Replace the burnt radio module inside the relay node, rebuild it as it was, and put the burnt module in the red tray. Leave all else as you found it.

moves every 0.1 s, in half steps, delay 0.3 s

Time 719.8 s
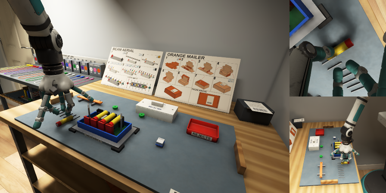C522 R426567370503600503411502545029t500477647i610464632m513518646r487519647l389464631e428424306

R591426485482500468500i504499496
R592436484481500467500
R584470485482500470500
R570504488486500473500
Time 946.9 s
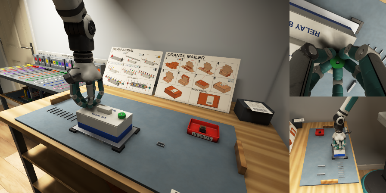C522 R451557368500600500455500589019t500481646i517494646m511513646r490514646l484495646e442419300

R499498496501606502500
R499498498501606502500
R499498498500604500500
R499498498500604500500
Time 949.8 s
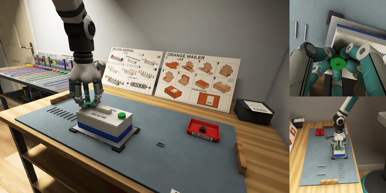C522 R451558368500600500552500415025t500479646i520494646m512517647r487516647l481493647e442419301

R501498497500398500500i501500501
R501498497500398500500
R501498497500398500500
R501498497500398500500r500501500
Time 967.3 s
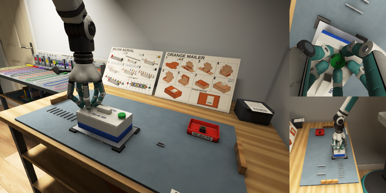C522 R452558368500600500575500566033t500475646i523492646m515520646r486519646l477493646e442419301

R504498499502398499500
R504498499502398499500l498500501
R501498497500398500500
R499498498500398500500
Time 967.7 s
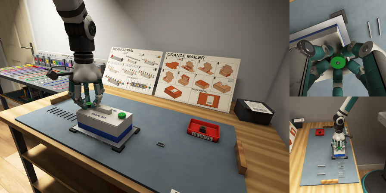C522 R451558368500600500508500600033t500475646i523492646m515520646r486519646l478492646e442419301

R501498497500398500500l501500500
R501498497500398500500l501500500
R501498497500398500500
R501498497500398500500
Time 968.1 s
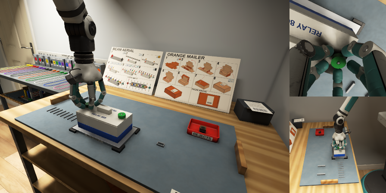C522 R452558368500600500436500577033t500475646i523492646m515520646r486519646l476492647e442419300

R501498497500398500500
R501498497502398499500
R501498497502398499500
R501498497500398500500
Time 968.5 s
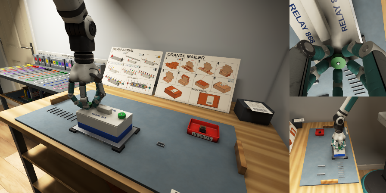C522 R452558368500600500400500510033t500475646i523492646m515520646r486519646l477492647e442419301

R501498497500398500500
R501500497500414500500
R503500497500436500500i501500501
R503498497500462500500
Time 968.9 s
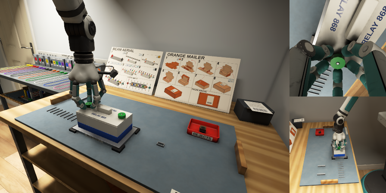C522 R452558368500600500422500437033t500475646i523493646m515520646r486519646l477492647e442419300

hold
hold
R499498498i499500500l501500500
R499498498501504502500t500503501i495501500m498497501r502497501l504502500
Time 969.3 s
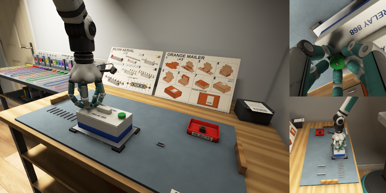C522 R452558368500600500462500407033t500475646i524493647m515520646r486519646l477492647e442419301

R501498497501506502500t500504501i494502500l505502500
R501498497500510500500t500505500i494502500m497496500r503496500l505502500
R501498497500520500500t500506499i494502499m496495499r504495499l505502499
R501498497500536500500t500506499i498500499m496495499r504495499l501500499
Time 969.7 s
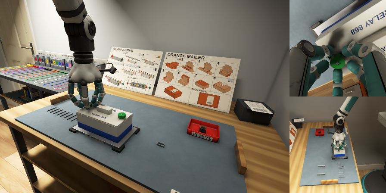C522 R451558368500600500462500408032t500476647i523493647m514519647r486519647l478493647e442419301

R501498497500564500500t500501500m497496500r501499500
R501500497500588500500t500504498i492503496m496495496r504494496l509502496
R501500497500600500500t500509495i485506492m492490492r508488492l516504492
R502498499500602500500t500513492i480508488m488485488r511484488l520506488
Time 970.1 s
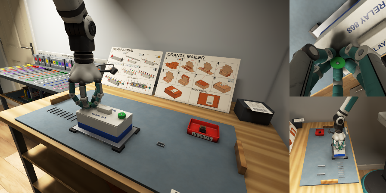C522 R451558368500600500447500415021t500482647i518494648m511515647r489516647l481495647e442419300

R503498497500602500500i481507489l519505490
R503498497500604500500i481506489m488486490r510485490l519504490
R501496497500604500500
R501496497500602500500
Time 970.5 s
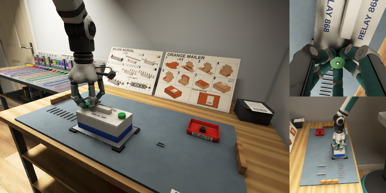C522 R451558368500600500404500470019t500483646i517495647m511514646r490514646l482495646e442419301

R501496497500602500500
R501496497500602500500
R504496499500602500500
R503496497501602502500
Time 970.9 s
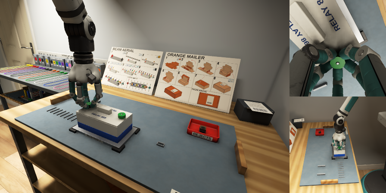C522 R451558368500600500411500546019t500483646i517495647m511514646r490514646l483496646e442419301

R501496497501602502500
R501496497500604500500
R501496497500604500500
R501496497500602500500
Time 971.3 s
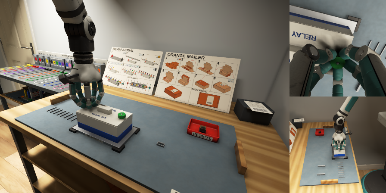C522 R451558368500600500469500595019t500483646i517495647m511514646r490514646l483496646e442419300

R503496497500602500500
R503496497500602500500i481504490m488487490l519503490
R503496497501602502500
R501496497501602502500
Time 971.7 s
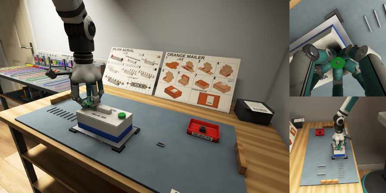C522 R451558368500600500545500589019t500483646i517495647m511514646r490514646l483496647e442419301

R501496497500604500500
R501496497500602500500
R501496497500602500500
R501496497500602500500
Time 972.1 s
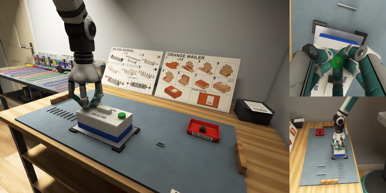C522 R451558368500600500595500532019t500482646i517494647m511514646r490514646l483495647e442419301

R501496497500602500500
R501496497500604500500
R501496497500604500500i481505489m487487490r510486490l520503489
R502496499500598500500
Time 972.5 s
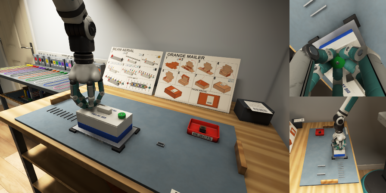C522 R451558368500600500590500457019t500482646i517494647m511514646r490514646l483495647e442419301

R502496499500580500500
R501496497502558499500
R501496497502530499500
R502496499500510500500
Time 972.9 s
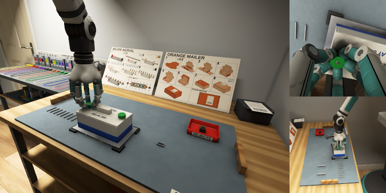C522 R451558368500600500535500406019t500482646i517494647m510514646r490514646l483495647e442419301

hold
hold
R501496497500498500500t500509496i485503492m491490493r508489493l515502492
R501496497500496500500t500503499i495501498m497497498r503496498l505501498
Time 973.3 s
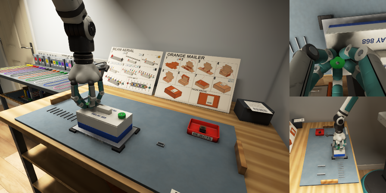C522 R451558368500600500508500400019t500482646i517495647m510514646r490514646l483495647e442419301

R502496499500488500500t500499500i501500500m500501500r500501500l499500500
R502496499500478500500
R501498497500460500500t500499499m501500499r500500499
R501498497500442500500i500499499m501500499r500500499l500500499
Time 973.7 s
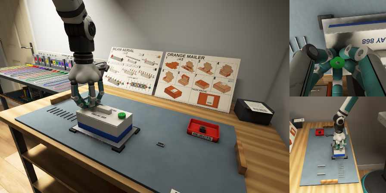C522 R451558368500600500509500400020t500482646i517495647m511514646r489514647l482494647e442419301

R503498497500422500500t500497499i502498499m502502499r499502499l497499499
R503498497500406500500t500495500i506497499m503504500r499504499l495498500
R501498497501400502500t500495501i505498500r499504500
R501498497501398502500t500498501i503499500l498499500
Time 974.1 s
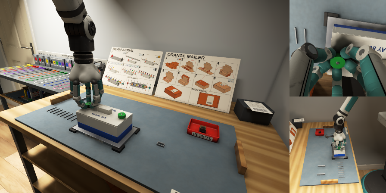C522 R451558368500600500538500407024t500480646i519495647m511516646r487516647l481494647e442419301

R501498497500398500500
R501498497502398499500
R501498497500398500500
R503498497500398500500
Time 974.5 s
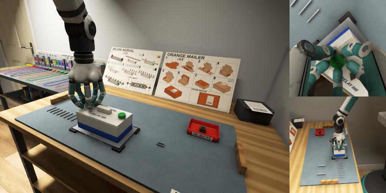C522 R452558368500600500590500457032t500475646i524492646m514520646r486519646l477493647e442419301

R501500497500398500500
R501500497500398500500
R501498497500398500500
R501498497500398500500
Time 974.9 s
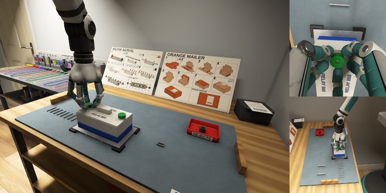C522 R452558368500600500595500532033t500476646i524492646m514520646r486520646l477493646e442419301

R501498497500398500500
R501498497500398500500
R501498497500398500500
R501498497500398500500
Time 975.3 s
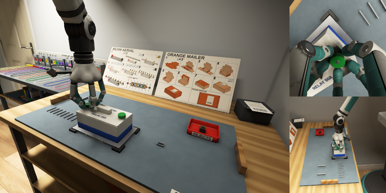C522 R452558368500600500545500589033t500476646i524492646m514520646r486520646l477493646e442419301

R501498497500398500500
R501498497500398500500
R501498497500398500500
R501498497500398500500
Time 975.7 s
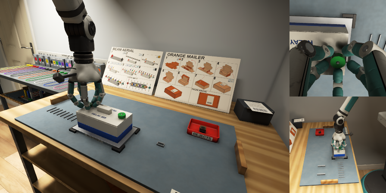C522 R451558368500600500470500595033t500476646i524492646m514520646r486520646l477492646e442419301

R501498497500398500500
R501498497500398500500
R501498497500398500500
R501498497500398500500
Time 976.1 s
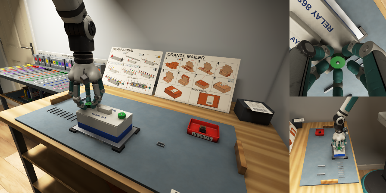C522 R451558368500600500412500547033t500476646i524492646m514520646r486520646l477493646e442419301

R503498497501398502500
R504498499501398502500
R502498499502398499500
R501500497502412499500
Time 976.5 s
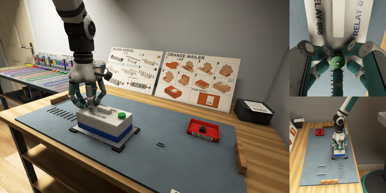C522 R451558368500600500404500471033t500476646i524492646m514520646r486520646l477493646e442419301

R501500497500434500500
R501498497500462500500
hold
hold
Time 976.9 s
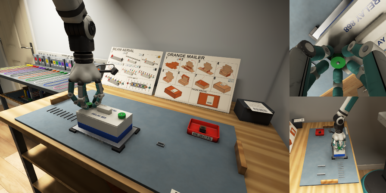C522 R451558368500600500448500414033t500476646i523493646m514520646r486520646l477493646e442419301

R501498497500500500500
hold
Rt500504500i497501500m498497500r502497500l503501500
R503498497501504502500t500505500i496501500m498496500r502496500l504501500
R503498497501506502500t500505500m497496500r503496500
R501498497500508500500t500505500i496501500m497496500r503496500l504501500
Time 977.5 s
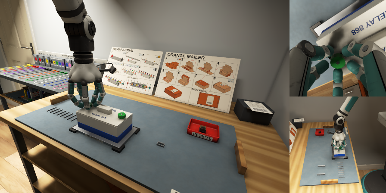C522 R451558368500600500464500407033t500476646i523492646m514520646r486520646l477493646e442419301

R501498497500518500500t500505500i496501500m497496500r501500500l504502500
R501498497500530500500t500499500i496501500m497496500l504502500
R501498497500556500500t500499499i495502500m500500499r499500499l500500499
R501500497500584500500t500506497i495502497m496495496r504493496l506501496
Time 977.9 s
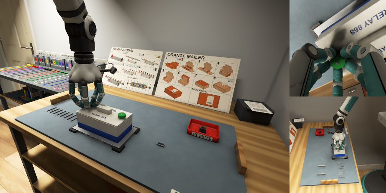C522 R452558368500600500460500408023t500481647i520494646m512516647r488517647l481494646e442419301

R501500497500600500500t500512495i489505493m491489492r508487493l513503493
R501498497500604500500t500515493i483506489m488484489r512483490l519505490
R501498497500604500500
R501498497500604500500i484507490l518504490
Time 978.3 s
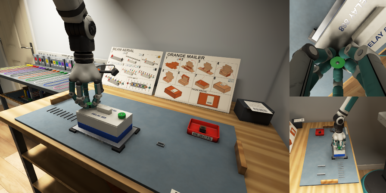C522 R452558368500600500426500433022t500482646i517494647m512515647r488517646l481495646e442419300

R501498497500604500500
R501498497500604500500m487486490
R501498497500606500500
R501498497501606502500
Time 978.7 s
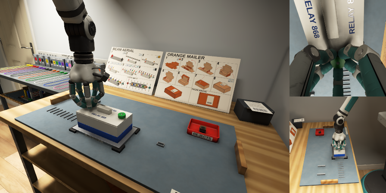C522 R452558368500600500400500505019t500484646i516493646m512513646r490515646l483496646e442419301

R502498499501604502500
R502498499500604500500i485508490m487486489l518502490
R502498499500604500500
R502498499500604500500
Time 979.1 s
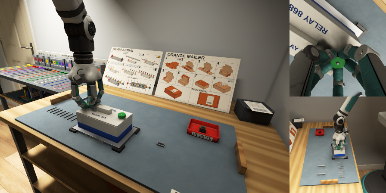C522 R451558368500600500434500575019t500484646i516493646m512513646r490515646l483496646e442419300

R504498499500604500500
R504498499500604500500
R504496499501606502500i485509490
R504496499501606502500
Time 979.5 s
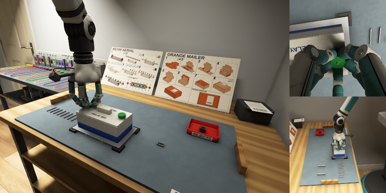C522 R451558368500600500507500600019t500483647i516493646m511513646r490515646l483496646e442419301

R504498499500604500500
R504498499500604500500
R504496499502606499500t500514492i486510491m485487489l518501490
R504496499502606499500
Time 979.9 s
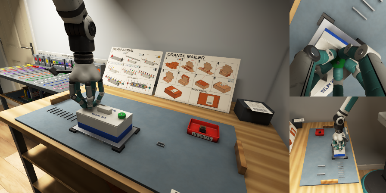C522 R451558368499600500576501565019t500483647i516493646m512513646r490515646l483496646e442419301

R502496499500604500500i486512491m483489489r507484490l518498490
R504496499500606500500i485513490m482491489r505483490l519496490
R504496499500606500500t501514492i486514490m480492490r503482491l519494491
R505496496500606500500t501514492i489513491m478494490r500479490l518497491
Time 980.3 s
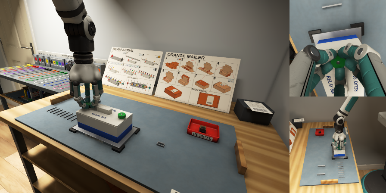C522 R451558368500600500600500492019t500483647i517491646m514511646r494516646l483498646e442419300

R504496494500608500500t501514492i491514492m478496491r499478490l519496490
R502496495500598500500t501513493m477498491r498477490l520495490
R502496493500576500500t501513492i493515493r496476489l522492489
R502496493500550500500t501513492r495475489l523490489
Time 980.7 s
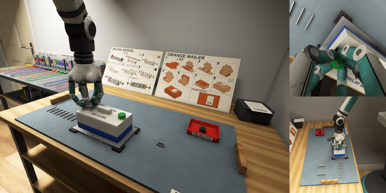C522 R451558369500600500565500424018t500484646i513492645m515507645r497518645l482497646e442419301

R500496494499524498500t501514492i494516494m477499491
Rt502514492r495475490
R500496496500504500500t502515492i492516493r494477491
Rt502516491i490507494m481496491
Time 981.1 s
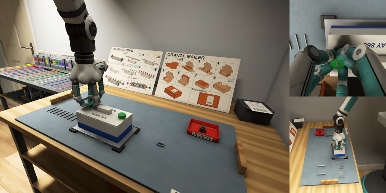C522 R452558369499600501515501401018t500484646i513491645m515506645r498519645l481499646e442419301

Rt502517490i490504494r494479492
Rt501509495i494502497m490497496r500490496l513497494
Rt500501500i499501500m499499500r500499500l501500500
R499496498t500499500i500501500m501500500r499500500l499500500
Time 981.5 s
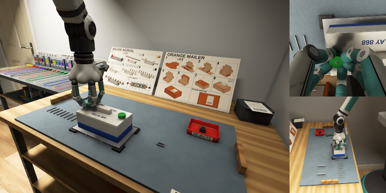C522 R452558368500600501513501401018t500482647i517500645m511511645r498517644l481498646e442419300

Ri501501500r499500500
Rt500499500m500500499r498500500l500498500
Ri501500499m500501499l499498500
R501492497t500496499i503499499m501503499r496503499l496497499
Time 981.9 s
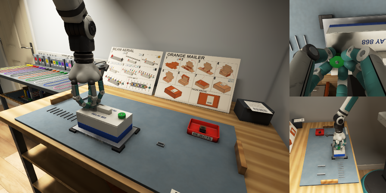C522 R452558368500600500512500401022t500480648i518498646m513512646r498519645l480499647e442419300

R501482497t500493499i507496500m503509500r490506500l493495500
R501468497t500490499i510493501m505512500r485507501l491494500
R501450497t500490500i512493501m506512501r486508502l490494501
R501436497t500489500i512494501m506511501r489508502l490495500
R504432499t500489500i512495500m506510501r492508501l489495500
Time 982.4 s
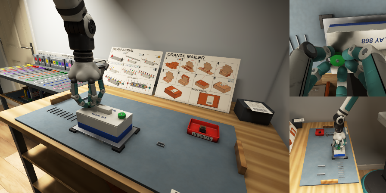C522 R451556368500600500511500401029t500476647i521497645m515515646r494521644l476496646e442418299

R504432499t500491500i509496500m505508500r494507500l491496500
R501432497m504505500l495498500
R501440497m502503500
R501458497
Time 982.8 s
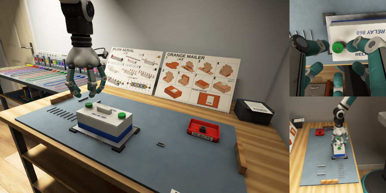C522 R451544368500600501511501401058t500462647i535489647m522529647r479530647l464489647e441412293

R501476497r499500500
R501490497
hold
hold
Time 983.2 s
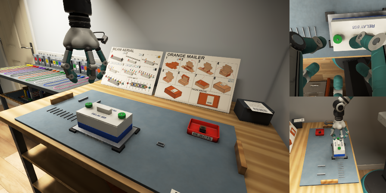C522 R452531368500600501511501401069t500457647i541487647m525534647r475535646l460487647e440408286

hold
hold
hold
hold
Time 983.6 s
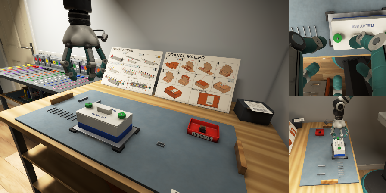C522 R452530368500600500511500401069t500457647i541487647m525535647r475535646l460487647e440408286

hold
hold
hold
hold
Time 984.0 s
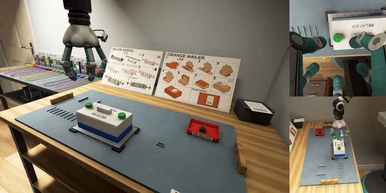C522 R452530368500600500511500401069t500457647i541487647m525535647r475535646l460487647e440408286

hold
hold
hold
hold
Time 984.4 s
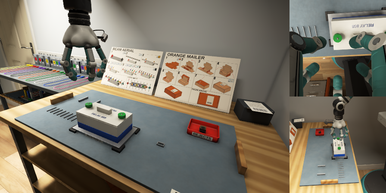C522 R451530368500600500511500401069t500457647i541487647m525535647r475535646l460487647e440408286

done
